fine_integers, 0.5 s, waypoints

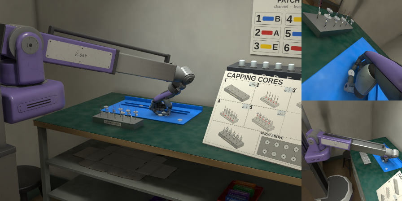R 724 -90 802, 0 0 -100, -30 95 1, 4, tips 17 30 104, 18 63 104, 6 36 86, -8 31 78, -18 32 70. Base. Camera -695 -1067 1341, 78 57 -26, 59 -81 0
72403,-9009,80202,4822,-31021,-78,431,1722,3041,10389,1827,6334,10415,624,3611,8594,-833,3106,7790,-1801,3218,6976,0,0,0

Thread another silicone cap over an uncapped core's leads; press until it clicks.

72415,-9085,80507,4828,-31027,-54,0,1804,3550,10286,1879,5830,10304,642,3319,7820,-824,2926,7127,-1650,3042,6274,-1,6,1
